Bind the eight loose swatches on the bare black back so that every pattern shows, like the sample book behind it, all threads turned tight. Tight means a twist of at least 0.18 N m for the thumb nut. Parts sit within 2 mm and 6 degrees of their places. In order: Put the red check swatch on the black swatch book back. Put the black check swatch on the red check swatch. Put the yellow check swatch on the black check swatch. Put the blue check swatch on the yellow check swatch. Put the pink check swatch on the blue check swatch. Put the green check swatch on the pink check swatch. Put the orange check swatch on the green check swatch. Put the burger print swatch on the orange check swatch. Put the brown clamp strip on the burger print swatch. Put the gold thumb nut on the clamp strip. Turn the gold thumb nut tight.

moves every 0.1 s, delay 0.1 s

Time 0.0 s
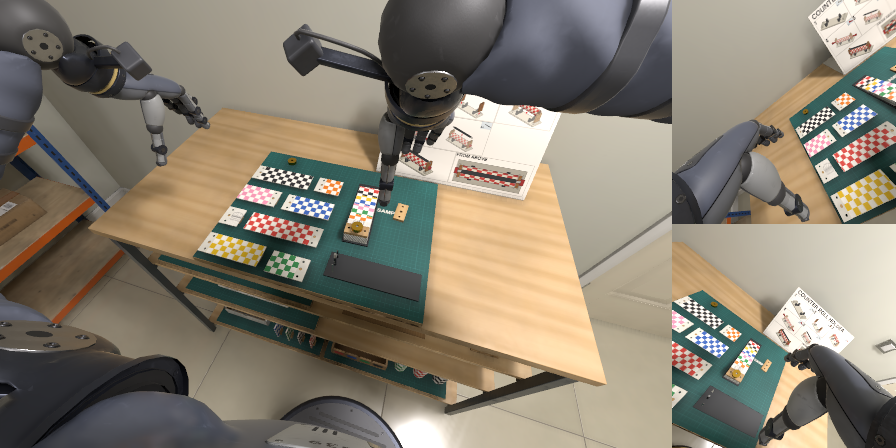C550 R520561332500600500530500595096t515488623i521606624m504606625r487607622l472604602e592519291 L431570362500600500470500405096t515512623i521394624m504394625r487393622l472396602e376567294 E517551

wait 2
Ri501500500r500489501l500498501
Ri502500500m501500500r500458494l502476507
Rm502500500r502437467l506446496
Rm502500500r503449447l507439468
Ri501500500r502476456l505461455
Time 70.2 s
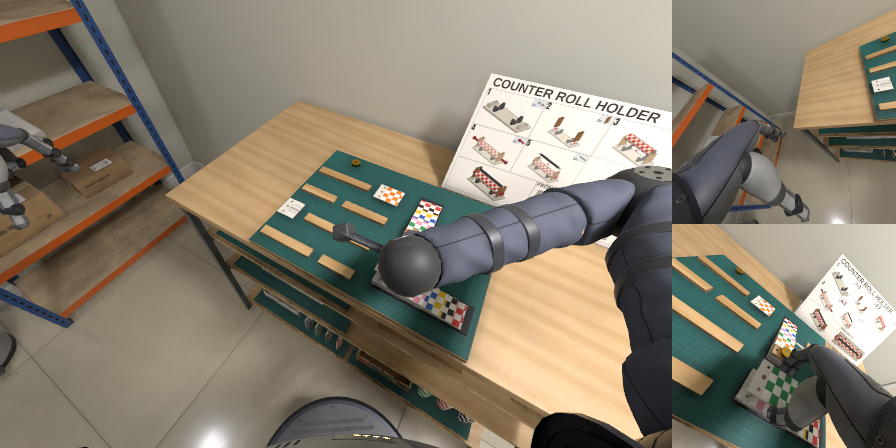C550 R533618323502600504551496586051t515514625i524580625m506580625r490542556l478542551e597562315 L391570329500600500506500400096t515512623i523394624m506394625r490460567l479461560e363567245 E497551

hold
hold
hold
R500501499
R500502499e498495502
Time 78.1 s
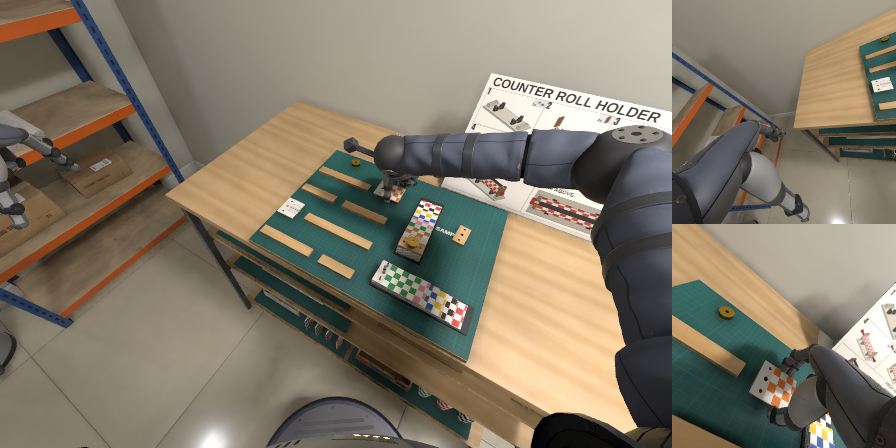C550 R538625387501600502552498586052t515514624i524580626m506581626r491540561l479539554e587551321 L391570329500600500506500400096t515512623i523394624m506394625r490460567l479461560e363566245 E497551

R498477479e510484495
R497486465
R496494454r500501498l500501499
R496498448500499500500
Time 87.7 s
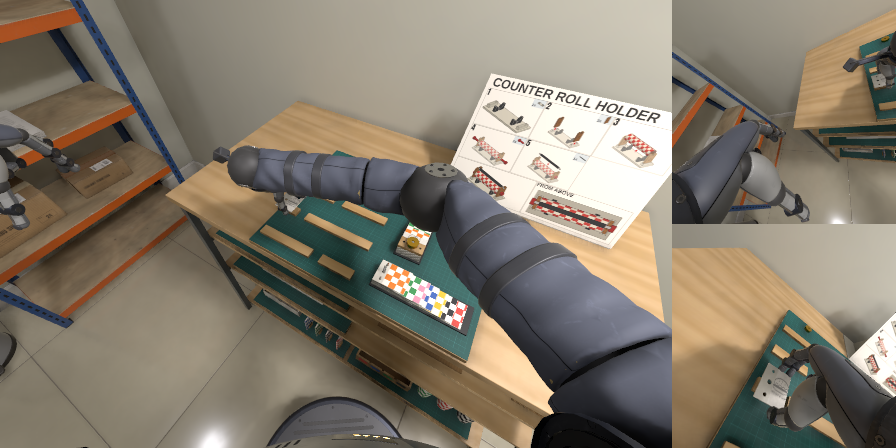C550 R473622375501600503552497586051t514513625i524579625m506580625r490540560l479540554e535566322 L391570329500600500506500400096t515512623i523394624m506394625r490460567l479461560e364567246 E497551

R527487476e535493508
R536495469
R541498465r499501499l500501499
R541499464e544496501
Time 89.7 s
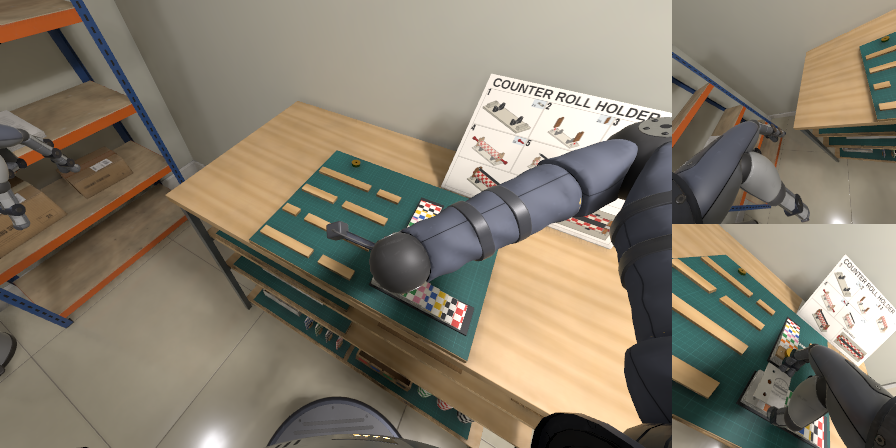C550 R530618325502600503551496586051t514513625i524579625m506580625r490543556l478542551e591548319 L391570329500600500506500400096t515512623i523394624m506394625r490460567l479461560e363567245 E497551

hold
hold
hold
R500501500498501499500
R499503501497502499500
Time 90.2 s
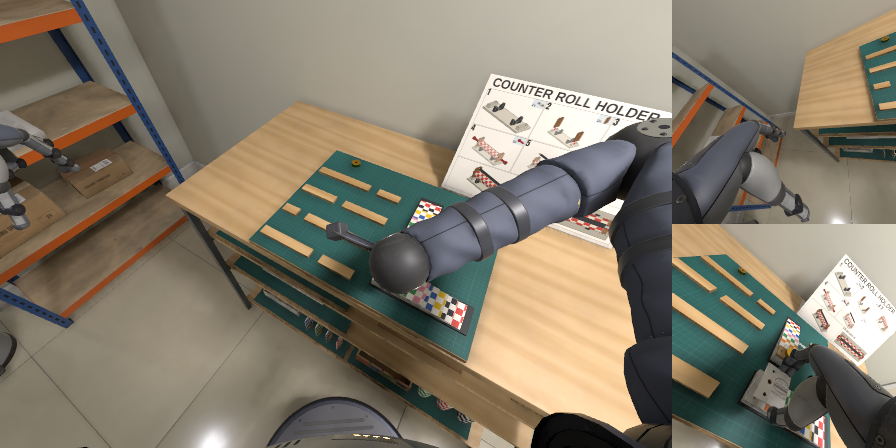C550 R530619324502600503551497586051t514513625i524579625m506580625r490543556l478542551e591549319 L391570329500600500506500400096t515512623i523394624m506394625r490460567l479461560e363567245 E497551

R499504501498502499500
R500504500
R500503500
R500502500
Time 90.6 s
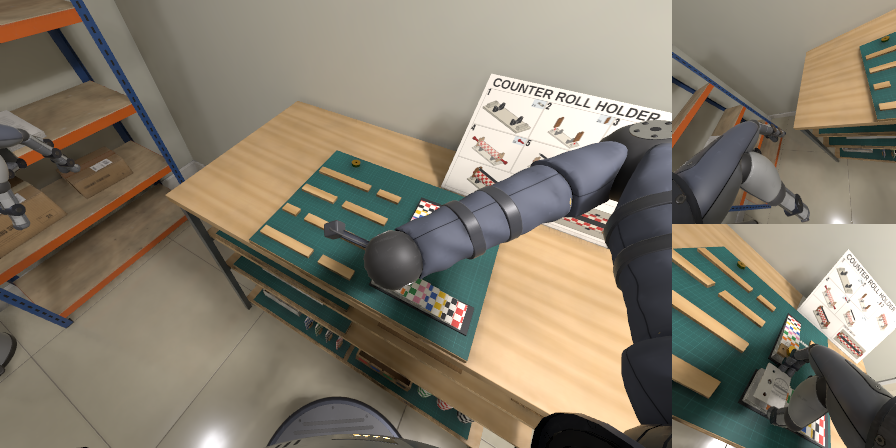C550 R530620325503600500553498585051t514513625i524579625m506580625r490543556l478542551e590550320 L391570329500600500506500400096t515512623i523394624m506394625r490460567l479461560e363567245 E497551

hold
hold
hold
R500502500
R500505500
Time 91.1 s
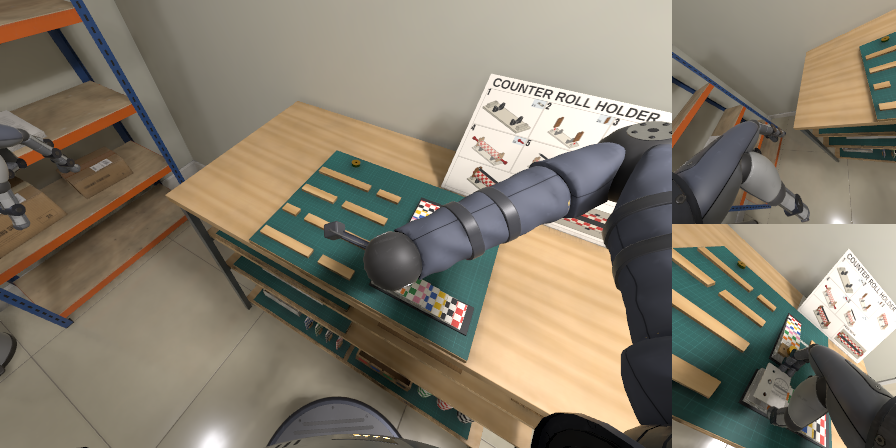C550 R530621325503600500553498585051t514513625i524579625m506580625r490543556l478542551e589550320 L391570329500600500506500400096t515512623i523394624m506394625r490460567l479461560e363567245 E497551

R501509500499500500500e498501501
R501511500
R500509500
R500506499t500510499i500496500m500496499
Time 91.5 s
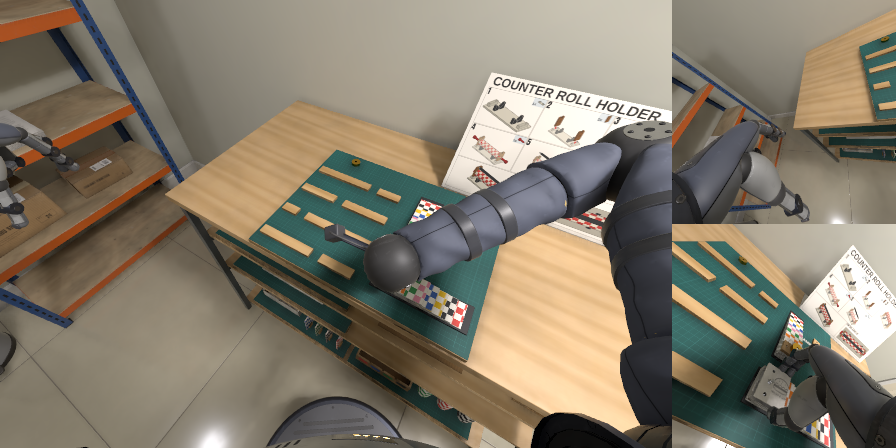C550 R530623325503600499553499585051t514513625i524579625m506580625r490543556l478542551e589550320 L391570329500600500506500400096t515512623i523394624m506394625r490460567l479461560e363566246 E497551

R500503500t500503500i500498500m500498500
R500501500t500499500i500501500m500501500
Rt500498500i500502500m500502500
Rt500497500i500504500m500504500
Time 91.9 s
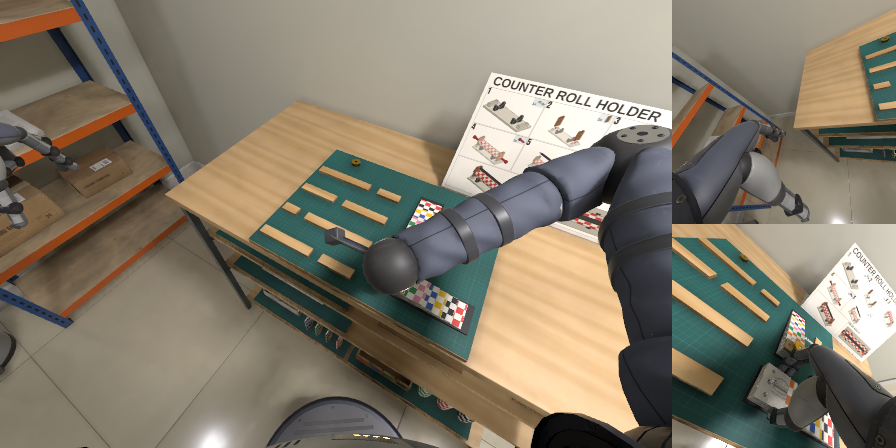C550 R530625325503600500553499585053t514512625i524580625m507580626r490543556l478542551e589551320 L391570329500600500506500400096t515512623i523394624m506394625r490460567l479461560e363566246 E497551

Rt500496500i500504500m500504500
Rt500497500r500499501l500499501
Rr500499502
Rt501500500r500498506l500499504
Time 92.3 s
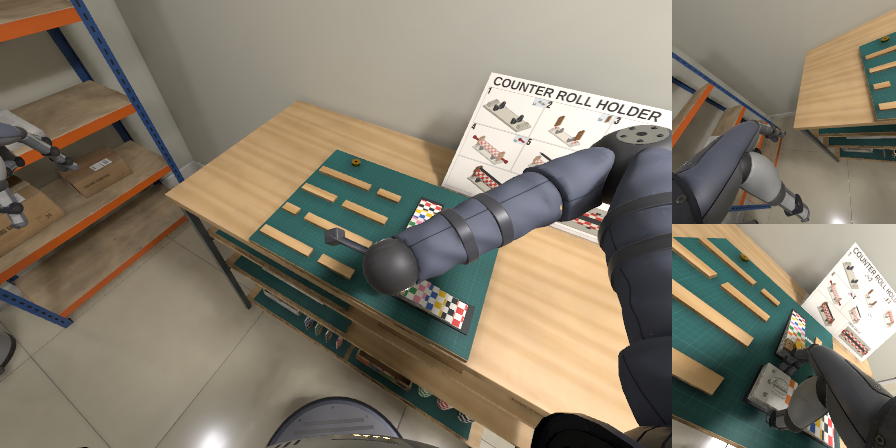C550 R530625325503600499553499585061t514508625i524584625m507585625r490543556l478541551e589551320 L391570329500600500506500400096t515512623i523394624m506394625r490460567l479461560e363567246 E497551

R500496500r500499504
R500491500r500497504l501499506
R500485500r500499505
R500482500l501499504
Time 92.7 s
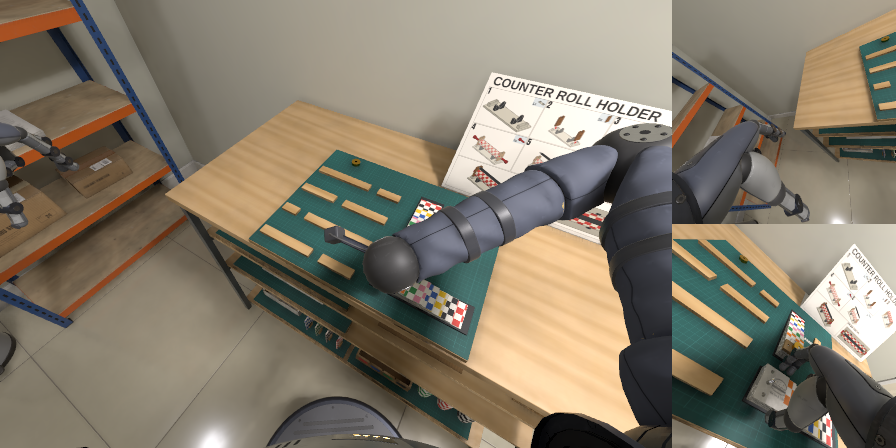C550 R530623325503600499553499585062t515508625i524585625m507585625r490541561l478540555e589550320 L391570329500600500506500400096t515512623i523394624m506394625r490460567l479461560e363566245 E497551

R500483500r500501503e501484500
R500488500e500486500
Rr500500501e498492500
hold
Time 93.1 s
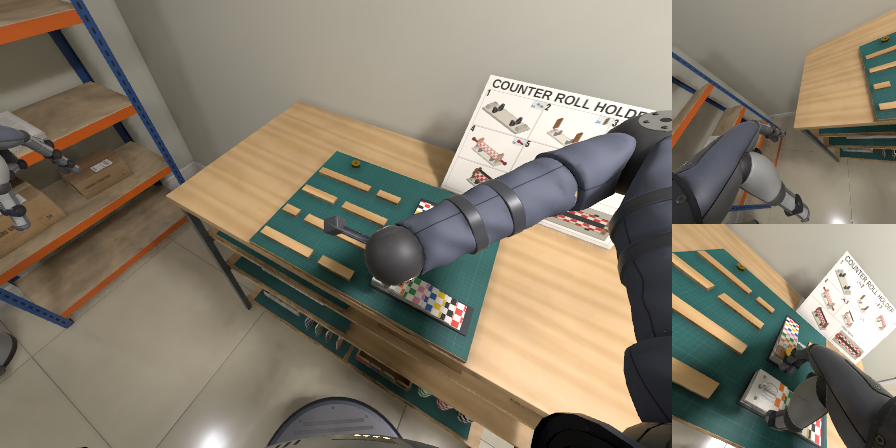C550 R530618325503600500553499585062t515508625i524585625m507585625r490540565l479539559e589546320 L391571329500600500506500400096t515512623i523394624m506394625r490460567l479461560e363568245 E497551

R501499500
hold
hold
Rt500498500i499503501m499495498
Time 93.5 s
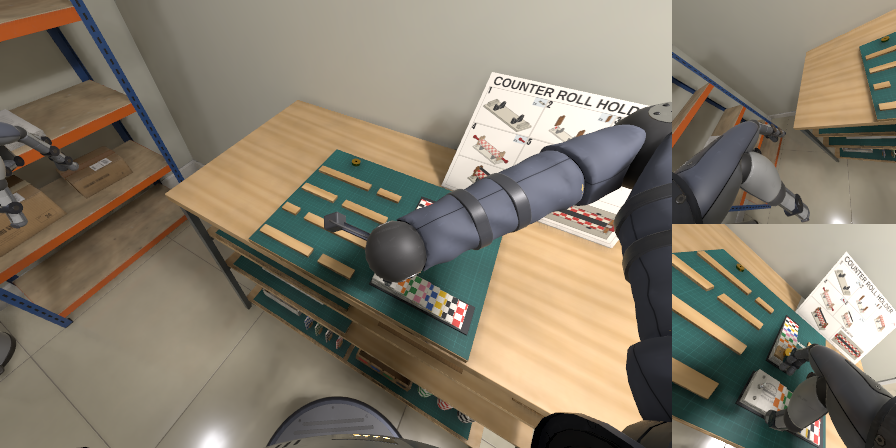C550 R530616325503600500553499585062t515508625i524585625m507585625r490540566l479539559e590544320 L391569329500600500506500400096t515512623i523394624m506394625r490460567l479461560e363566245 E497551

Rt500492500i496510501m498481490
Rt500485500i494516500m499463470
Rt500483499i494516498m500465456
Rt500487498i495510497m502480461
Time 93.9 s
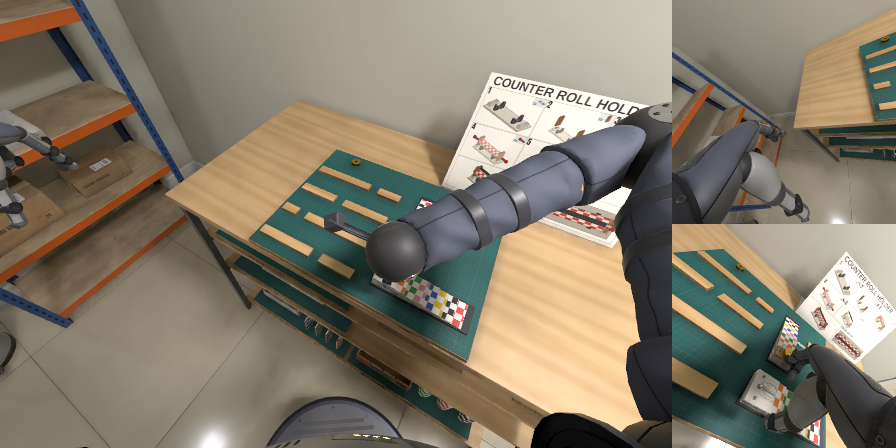C550 R530616325503600499553499585064t515500625i520595626m505563614r490540566l479539559e590544320 L391569329500600500506500400096t515512623i523394624m506394625r490460567l479461560e363566246 E497551

hold
hold
hold
hold
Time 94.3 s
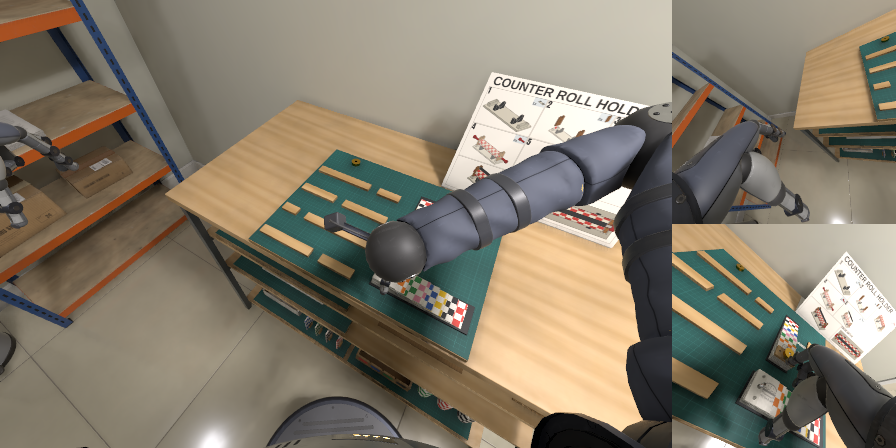C550 R530616325503600499553499585070t515487623i516601625m506544575r490540566l479539559e590544320 L391569329500600500506500400096t515512623i523394624m506394625r490460567l479461560e363566246 E497551

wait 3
R504500503500496500500t500502501i500503499
R510500507500491500500t500505502i499500500
R519501512500483501500t500510502i500496501m500500499r500500499
R527501517500476501500t500503501i500498500r499500500e551488467
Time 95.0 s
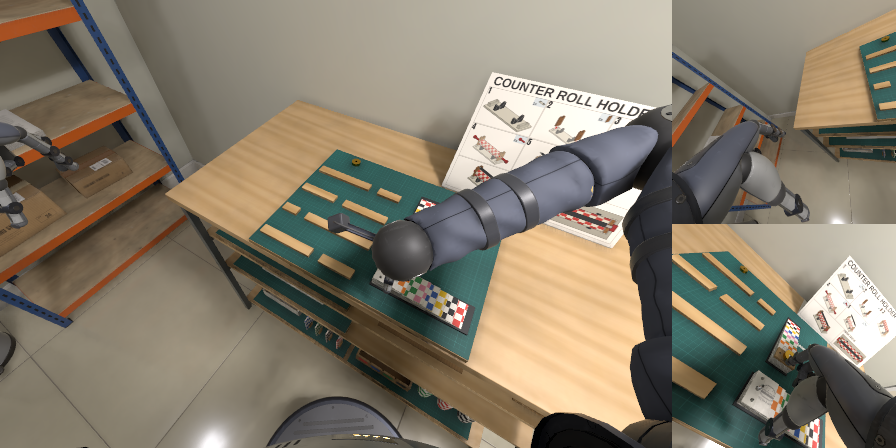C550 R532616326503600500548499588068t515489623i515601625m506543575r490540566l479539559e593543318 L391570329500600500506500400096t515512623i523394624m506394625r490460567l479461560e363566245 E497551

R532500519500472501500t500505500i500497500r500500501e557487456
R533500521500470501500t500507499i500497499r500500501
R533501521500469501500t500509500i500496500m500500501e555506440
R533501522500469501500i500493499e545511441
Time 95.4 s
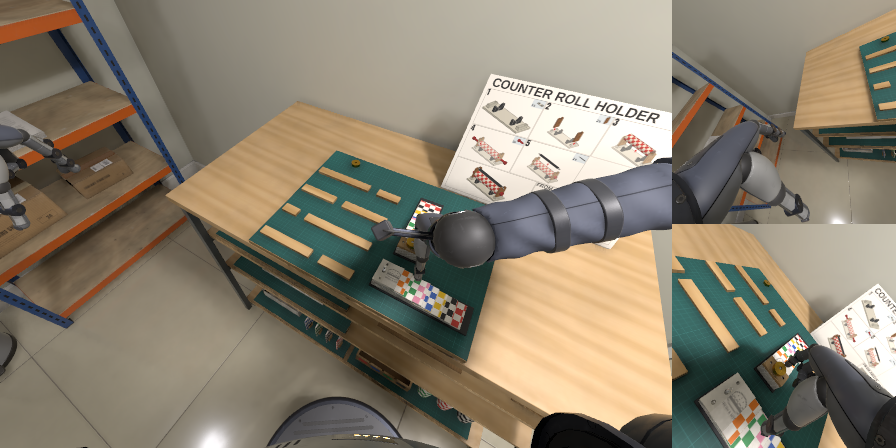C550 R544618334502600500511500599057t515498625i515596626m506544574r490540566l479539559e615540301 L391570329500600500506500400096t515512623i523394624m506394625r490460567l479461560e363567245 E497551

R534501522500469501500t500504498i500492496e533512447
R534501522500470501500t500506492i500493494e524509456
R531501520500472501500t500510485i500494490
R526500518500475501500t500507488
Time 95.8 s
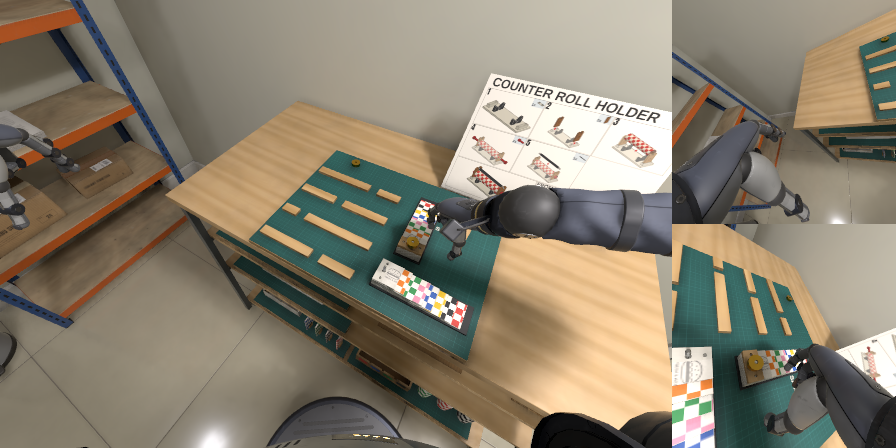C550 R558618343501600500467501594044t515506622i515586622m506544575r490540566l479539559e631544279 L391570329500600500506500400096t515512623i523394624m506394625r490460567l479461560e363567246 E497551

R524500517500477501500t500504491i501491488
R524501517500477500500t501505495i500496493
R525501516500477500500t501505496i501496494e500508502
R521505514500480500500i500497499
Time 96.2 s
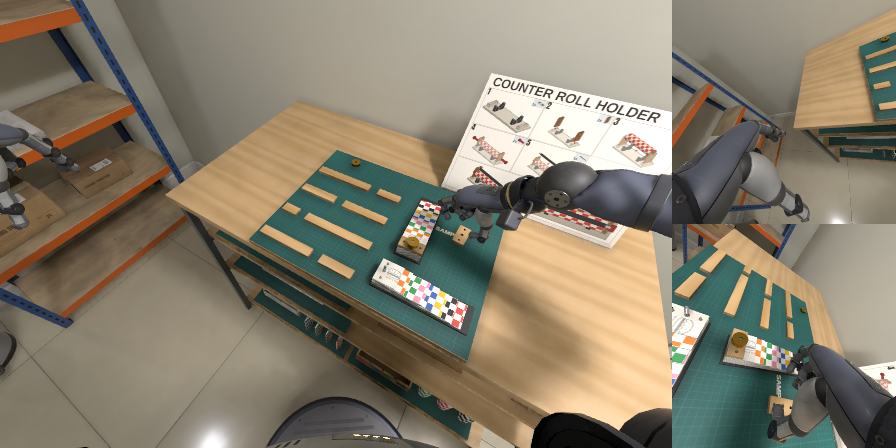C550 R569618351500600500436501577031t516515609i516577609m506544575r490540566l479539559e633544274 L391570329500600500506500400096t515512623i523394624m506394625r490460567l479461560e363567245 E497551

R517510510500484500500t500504499
R509514507501489500500t500502500i500499500m500500499r500500499
R503518503t499500500i500499500r500500499
R500521500t500499500i500498500
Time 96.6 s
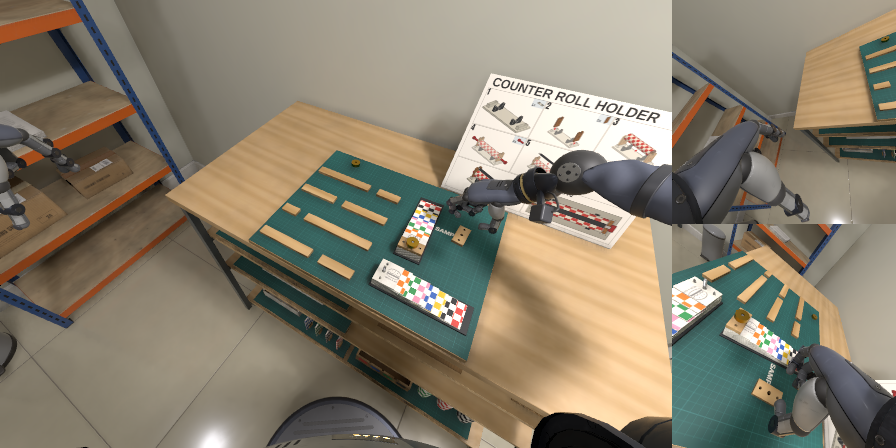C550 R576622356500600500420500560024t516520606i516575608m506544575r490540566l479539559e632548277 L391570329500600500506500400096t515512623i523394624m506394625r490460567l479461560e363567245 E497551

R500520499t500502499i500496499m500500499r500500499l500500499
R500516499t500499500i500499500
R500511500t500501500i500499500m500500501r500500501l500500501
R500505500i500501500
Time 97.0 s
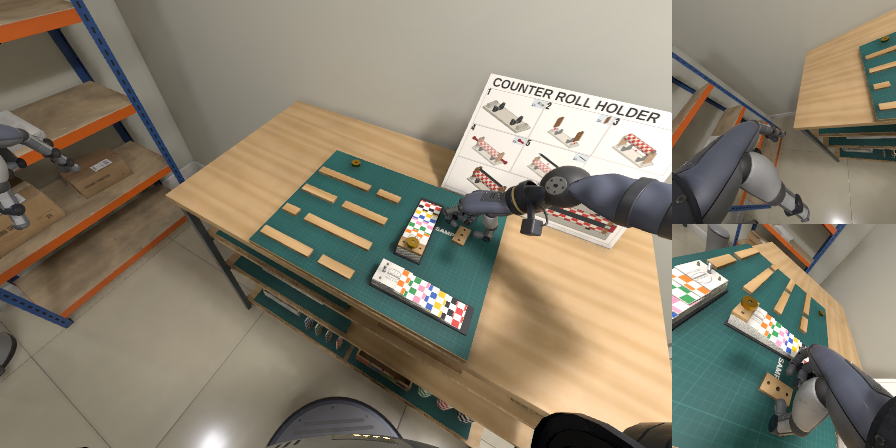C550 R577630356500600500420500559023t516520606i517572607m506544573r490540565l479539559e631550279 L391570329500600500506500400096t515512623i523394624m506394625r490460567l479461560e363567245 E497551

hold
hold
R500501500
R500503500
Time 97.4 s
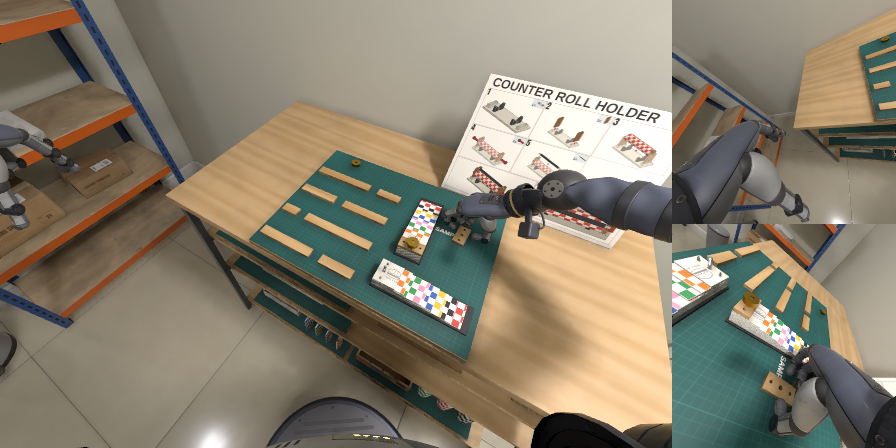C550 R577632356500600500420500560023t516521606i517573607m506544575r490540566l478539560e631550280 L391570329500600500506500400096t515512623i523394624m506394625r490460567l479461560e363567245 E497551

R500505500
R500506500
R500506500
R500505500
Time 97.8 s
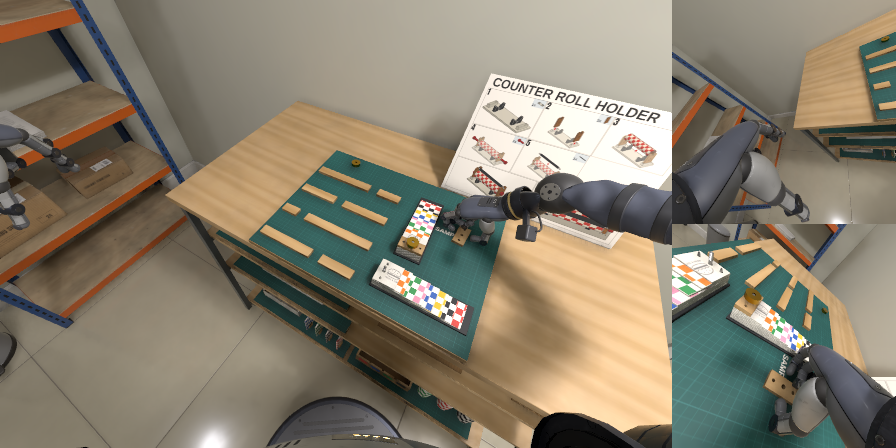C550 R577634356500600500420500559023t516521606i517573607m506544575r490540566l478539560e630551280 L391570329500600500506500400096t515512623i523394624m506394625r490460567l479461560e363567245 E497551

hold
hold
Rt501504500i500496500
Rt501512500i501488500
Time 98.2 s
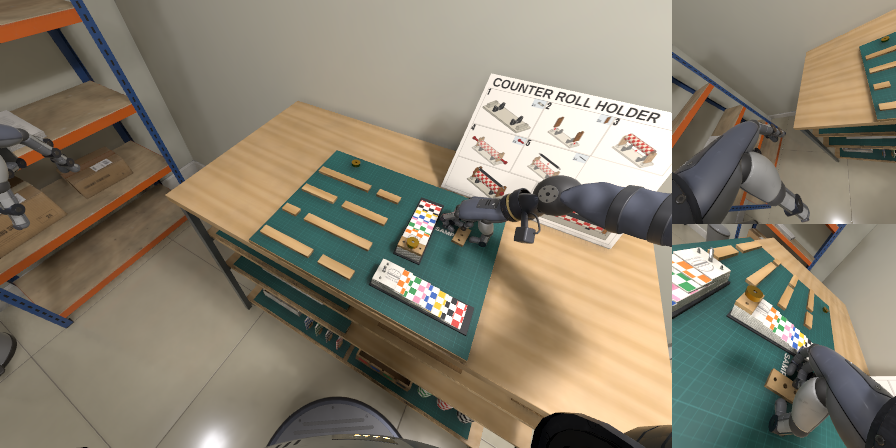C550 R577635356500600500420500560023t516521606i517573607m506544575r490540566l478539560e630552280 L391570329500600500506500400096t515512623i523394624m506394625r490460567l479461560e363567245 E497551

hold
Rt501509500i501495500
Rt500497499i500499499m500500499r500500499l500500499
Rt501499498i501497497m500500497r500500497l501500498
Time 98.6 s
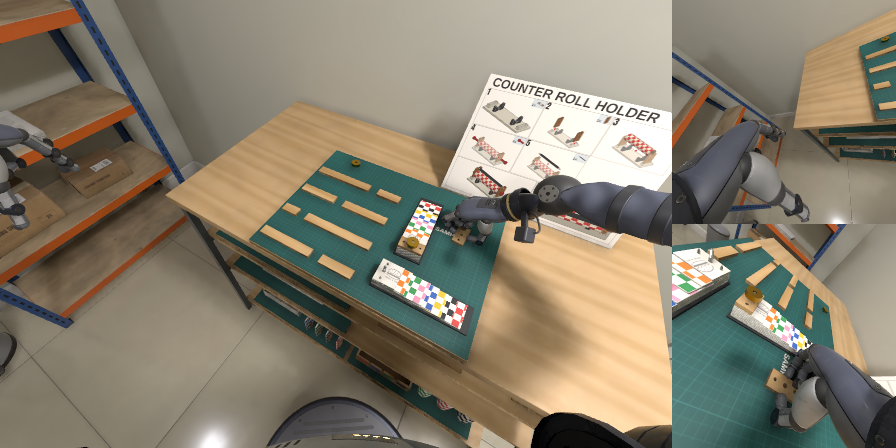C550 R577635356500600500420500560012t517528608i517567609m506544575r490540566l478539560e630552281 L391570329500600500506500400096t515512623i523394624m506394625r490460567l479461560e363567245 E497551

Rt500499498i501495497l501500497
R500495500t501504498i501495498m500500497r500500497
R500487500t500504499m500500497r500500497l501500497
R500476499t500504499m500500497r500500497
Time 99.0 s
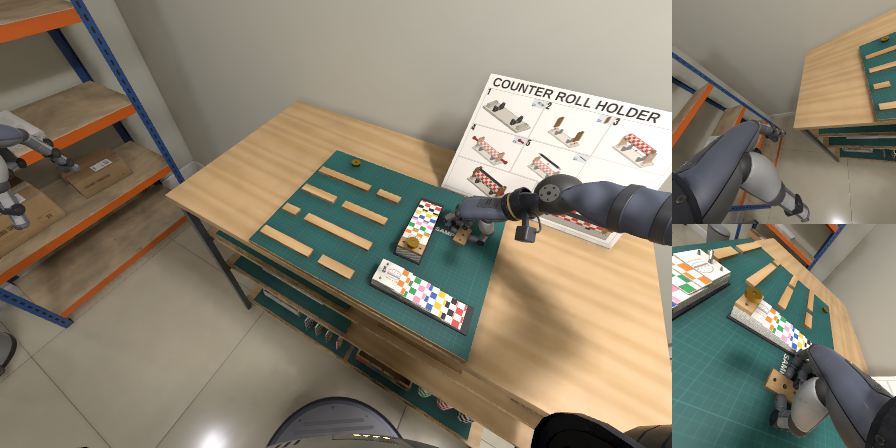C550 R577633355500600500420500560013t517526606i518565607m507544571r490540563l479539557e630551280 L391570329500600500506500400096t515512623i523394624m506394625r490460567l479461560e363567245 E497551

R498469498i501495499m500500497r500500497l501500498e503489492 Le500500500
R489470494500499500500m500500497r500500497l500500498
R479476489m500500497l500500498
R466486482499498500500
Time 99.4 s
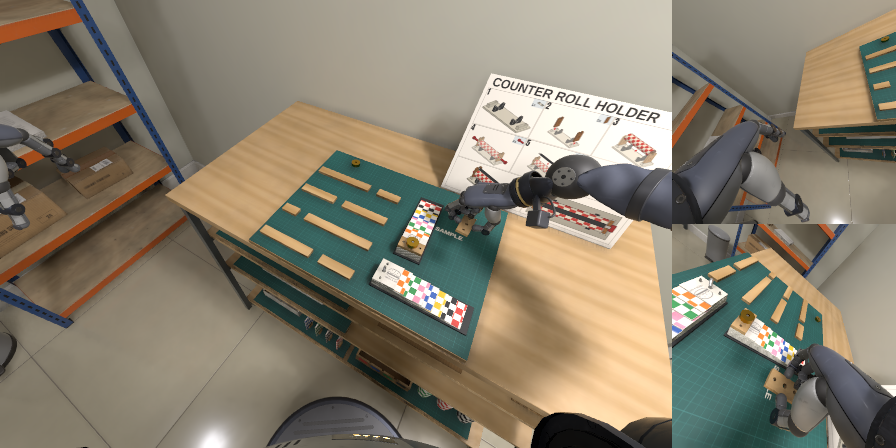C550 R574622354500600501419500559013t517527607i518566608m507544567r490540560l479539554e632548277 L391570329500600500506500400096t515512623i523394624m506394625r490460567l479461560e363567245 E497551

R456494476499497500500m500500497r500501498l500501498
R450498473500497500500
R450499473500497501500e492492516
R449499473500497501500m500501499r499501499l500501499
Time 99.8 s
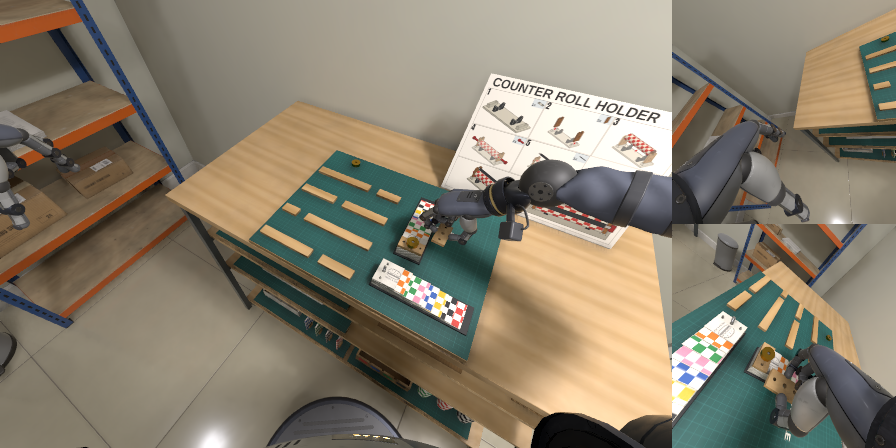C550 R555619344501600500417500556013t517527607i518566608m507544564r491540557l479540552e631546279 L391570329500600500506500400096t515512623i523394624m506394625r490460567l479461560e363567245 E497551

R450499473
R451500473499498500500
R455499475500497500500m500501499r500502499l500501499
R465501481500498501500
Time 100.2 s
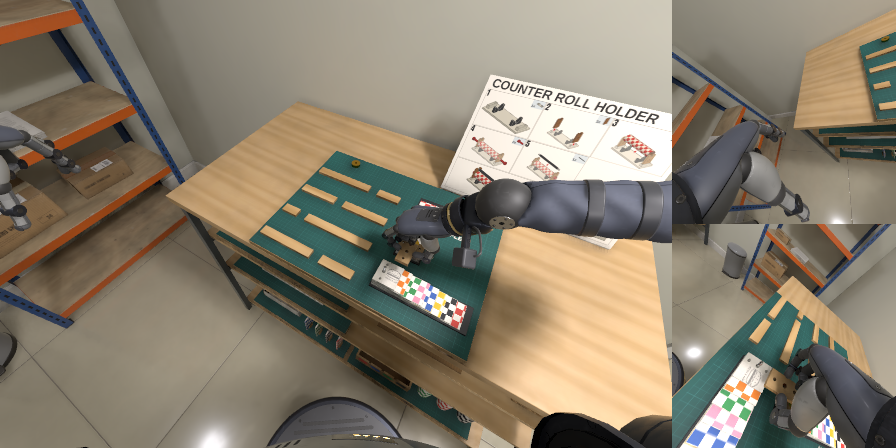C550 R534619332501600500415501552013t517527607i518566608m507545563r490541557l478541551e625544289 L391571329500600500506500400096t515512623i523394624m506394625r490460567l479461560e363567245 E497551

R477503487
R489504494e493500509
R497504498e497498504
R500503500500499500500e499501501
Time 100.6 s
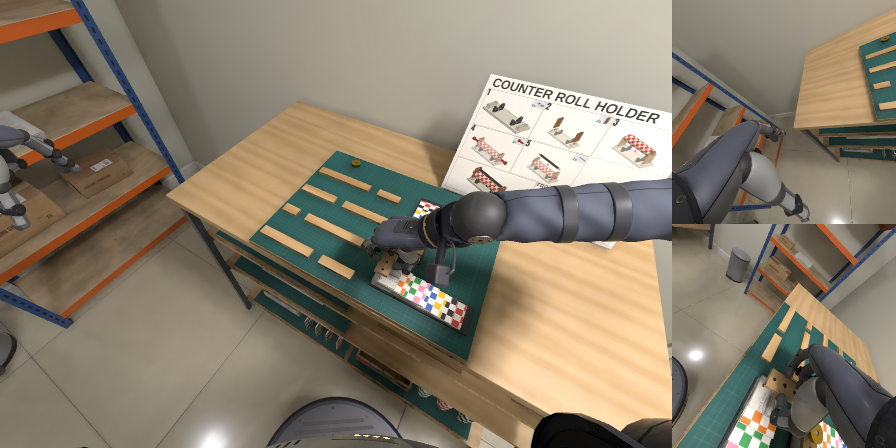C550 R525620328500600500414500552014t517527607i518566608m507545562r490543556l478542550e620545296 L391570329500600500506500400096t515512623i523394624m506394625r490460567l479461560e363567245 E497551

R500503500e501501500
R501502500500500500500e500500500
hold
hold
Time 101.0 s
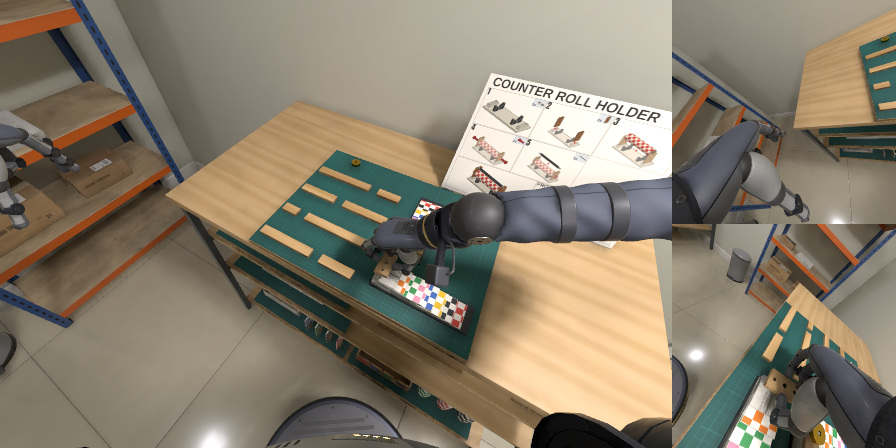C550 R526621328500600500414500551014t517527607i518566608m507545562r490543556l478542550e620545297 L391570329500600500506500400096t515512623i523394624m506394625r490460567l479461560e363567245 E497551

R500500500
hold
R500501500
R500502500499500499500
R500503501
R500504501499500499500
R500504500499500499500
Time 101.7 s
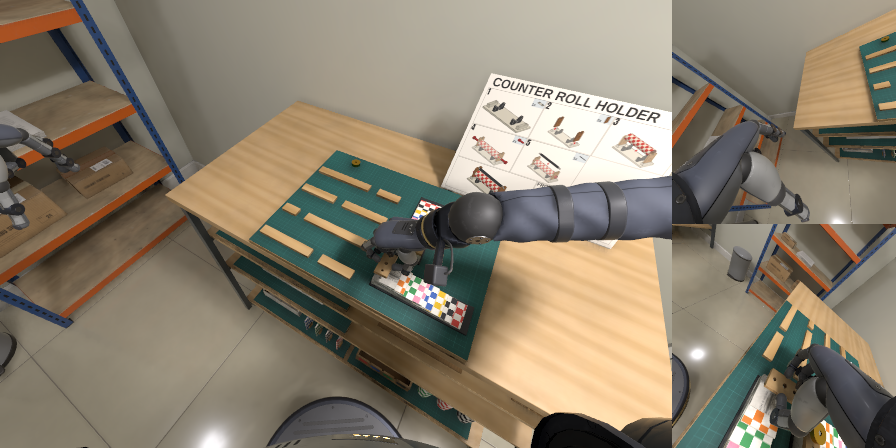C550 R526622328501600499414501551014t517527607i518566608m507545562r490543556l478542550e619545297 L391570329500600500506500400096t515512623i523394624m506394625r490460567l479461560e363567245 E497551

R500504500
hold
R500501500
hold
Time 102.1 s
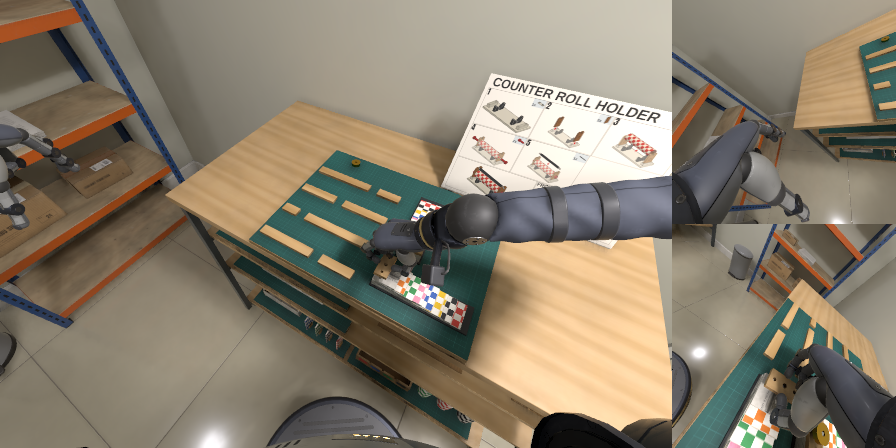C550 R526623328502600498414502551014t517527607i518566608m507545562r490543556l478542550e619546298 L391570329500600500506500400096t515512623i523394624m506394625r490460567l479461560e363567245 E497551

hold
R500502500
R500504500
R500506499
R500508499
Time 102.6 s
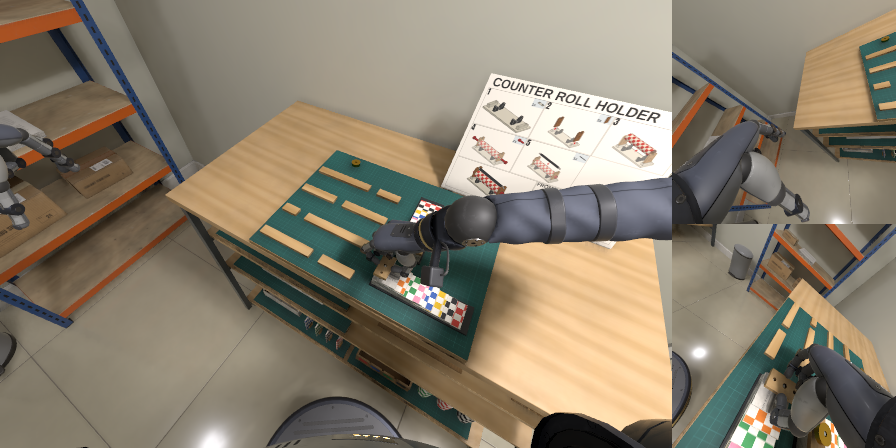C550 R526624328502600498414502551014t517527607i518566608m507545562r490543556l478542550e618546298 L391570329500600500506500400096t515512623i523394624m506394625r490460567l479461560e363567245 E497551

R500508500
R500505500t500502499i500496498
R500502500t500501500i500498500
Rt500499500i500501500
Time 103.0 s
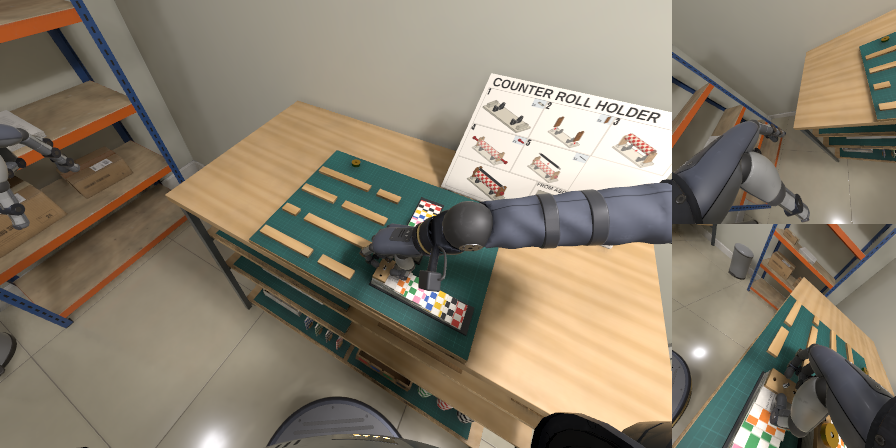C550 R526627328502600498414502551014t518527607i518566608m507545562r490543556l478542550e618548299 L391570329500600500506500400096t515512623i523394624m506394625r490460567l479461560e363567245 E497551

Rt499498500i500502500
Rt499496500i500504500
Rt500495500i500504500
Rt500496500i500505500m500499505r500500503l500498504
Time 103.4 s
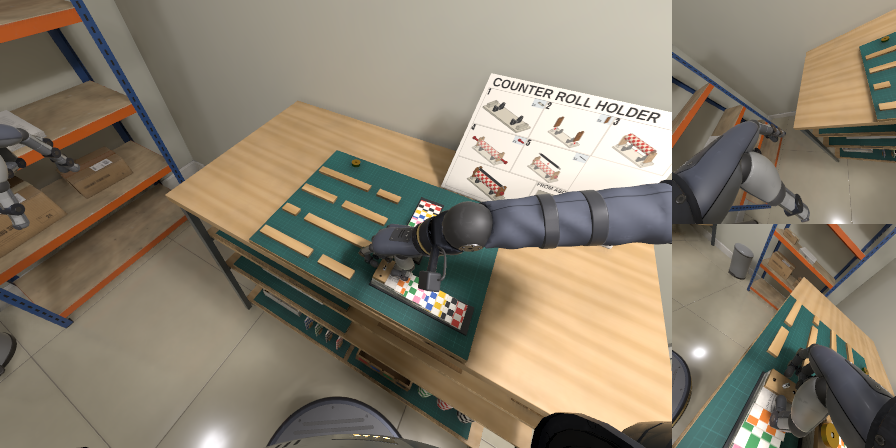C550 R525627328502600498414502551018t517524607i518569608m507545562r490543556l478542550e618548299 L391570329500600500506500400096t515512623i523394624m506394625r490460567l479461560e363567245 E497551

Ri499503499m500499506r500499504l500499503
Rm500500506r500498507l501498506
Rm500500506r500499504l501499503
Rm500499505r500501503l500500502
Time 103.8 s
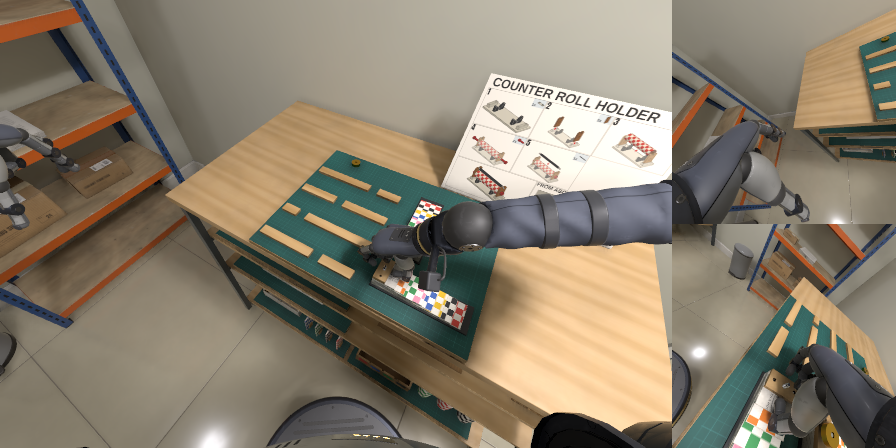C550 R526627328502600498414502551023t517521607i517572607m507545569r490541562l478540555e618548299 L391570329500600500506500400096t515512623i523394624m506394625r490460567l479461560e363567245 E497551

R500495500m500499504r500500502l500500502
R500489501500501500500m500499503
R499484507500503500500
R498482516499507501500r500500502l500500502
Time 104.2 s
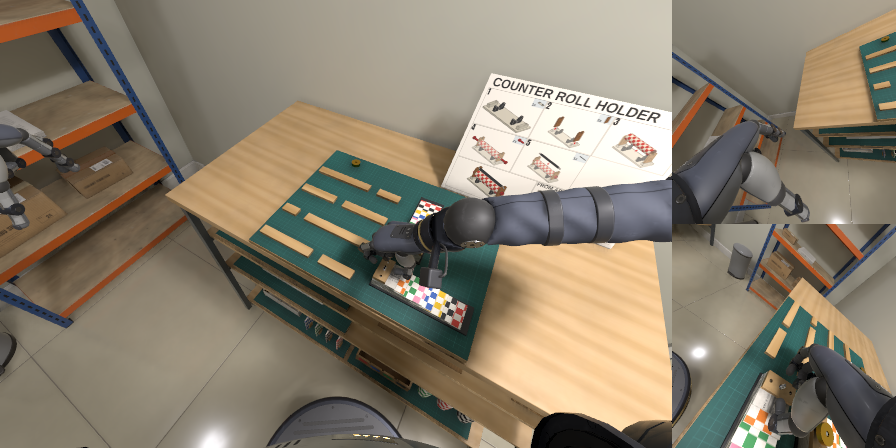C550 R526624328502600498415502552022t517521607i517573607m507543574r490541564l478539558e618547298 L391570329500600500506500400096t515512623i523394624m506394625r490460567l479461560e363567245 E497551

R497486531498513502500r500500502
R496492544497518502500r500499501l501500501
R495497550497521503500e482499518
R495499553498522503500r500499500
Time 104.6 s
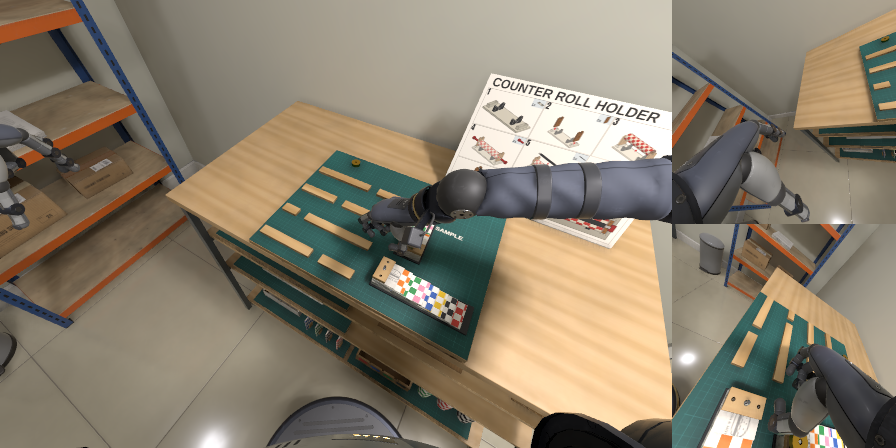C550 R524619343498600495427502569022t517521607i517573607m507543574r490541566l479539559e615545302 L391570329500600500506500400096t515512623i523394624m506394625r490460567l479461560e363567245 E497551

R495499554498523503500
R495500553498523504500
R495500553499523504500e477505518
R495500553500523504500e475504518
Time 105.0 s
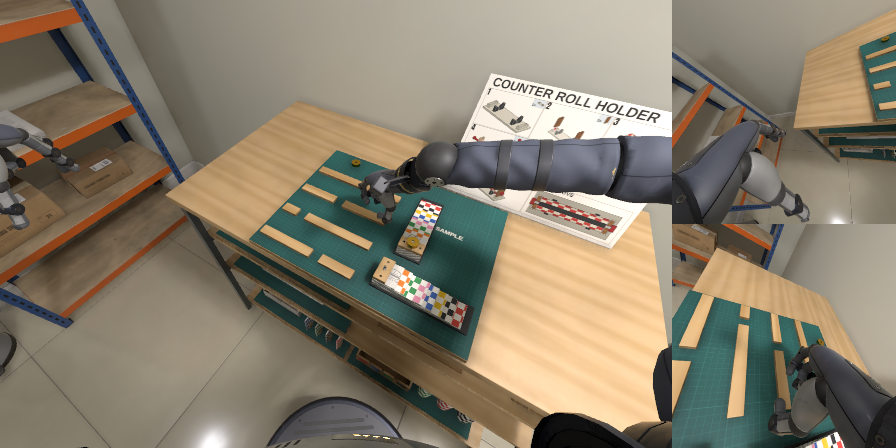C550 R521619365491599493454502589022t517521607i517573607m507543574r490540566l479539559e607547310 L391570329500600500506500400096t515512623i523394624m506394625r490460567l479461560e363567245 E497551

R494499553500523504500e473507518
R495500553500523504500e470508518
R495500553500523504500e466507517
R495500553501523504500e464507516
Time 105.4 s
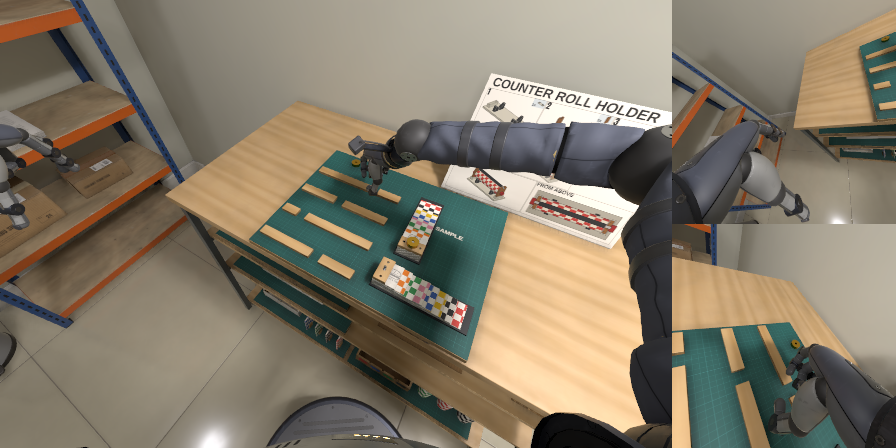C550 R519619388483598496485502599022t517521607i517573607m507543574r490540566l479539559e595549317 L391570329500600500506500400096t515512623i523394624m506394625r490460567l479461560e363567245 E497551

R494499553502523504500
R495501552502522504500
R495502549502521504500
R495504544502520503500
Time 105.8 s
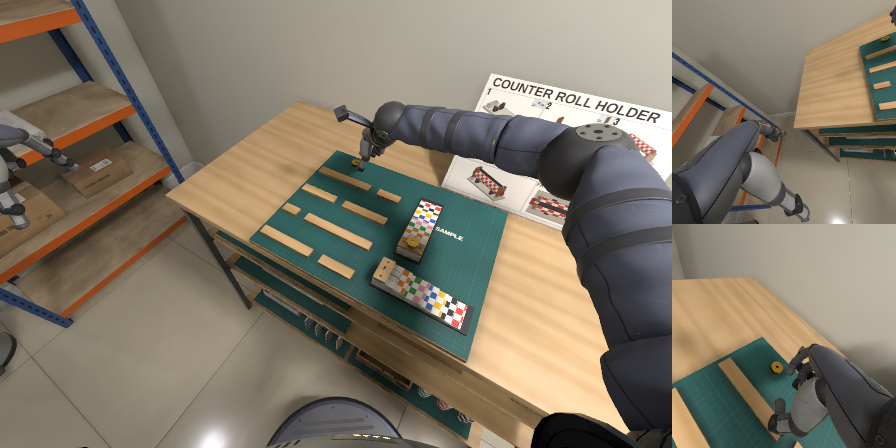C550 R516619411476597503518501598022t517521607i517573607m507543575r490540566l479539559e578553324 L391570329500600500506500400096t515512623i523394624m506394625r490460567l479461560e363567245 E497551

R496510532502515502500
R498516519501509501500
R500521509501504500500
R501521503
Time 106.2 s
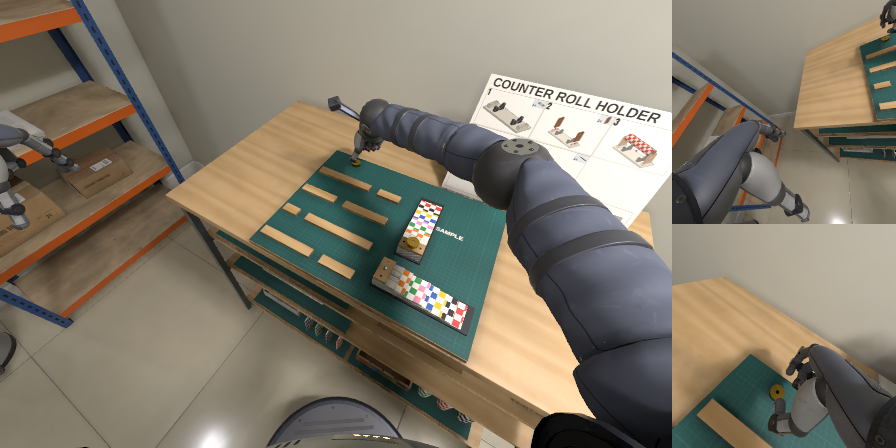C550 R515623423474596509536501593022t517521607i517573607m507543575r490540566l479539559e559560326 L391570329500600500506500400096t515512623i523394624m506394625r490460567l479461560e364567245 E497551

R501517500
R500511500
hold
hold
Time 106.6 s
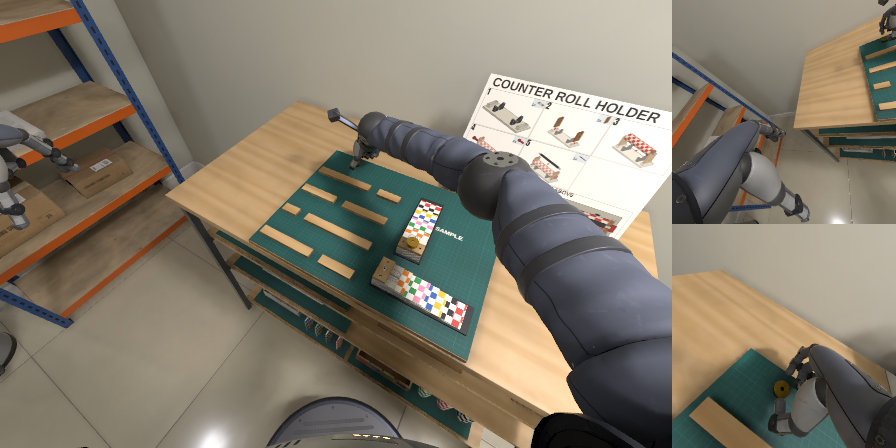C550 R515630423474596510536500593022t517521607i517573607m507543575r490540566l479539559e555564326 L391570329500600500506500400096t515512623i523394624m506394625r490460567l479461560e363567245 E497551

hold
R501500500
hold
R500502500
R500504500
R500506500
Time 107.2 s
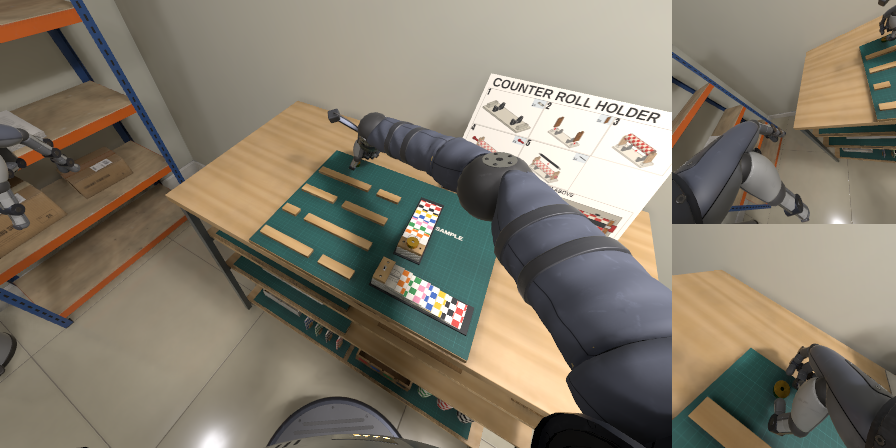C550 R515630423475596510536500593022t517521607i517573607m507543575r490540566l479539559e555565325 L391570329500600500506500400096t515512623i523394624m506394625r490460567l479461560e363567245 E497551

R500508500
R500508500
R501507500
R500504500
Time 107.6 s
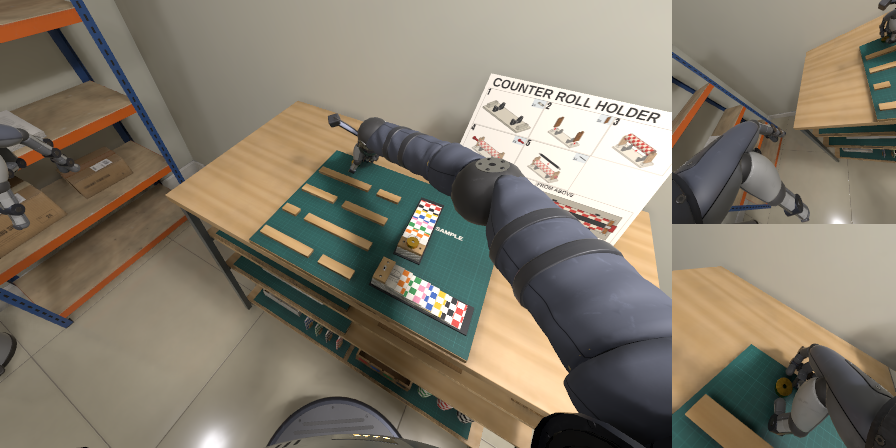C550 R515633423474596510536500593022t517521607i517573607m507543575r490540566l479539559e553567325 L391570329500600500506500400096t515512623i523394624m506394625r490460567l479461560e363567245 E497551

hold
hold
Rt500505499i500496500
Rt500513499i501488500
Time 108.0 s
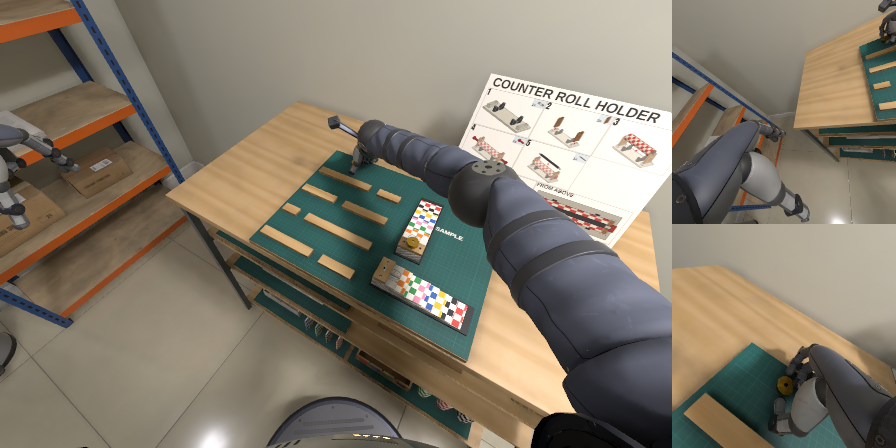C550 R515634423474596510536500593022t517521607i517572607m507543575r490540566l479539559e553568325 L391570329500600500506500400096t515512623i523394624m506394625r490460567l479461560e363567245 E497551

Rt500508500i500496500
R501500500t500501499i500499499m500500498r500500499l500500499
Rt501501499i501499498m500500497r500500497l500500497
R501495500m500500497
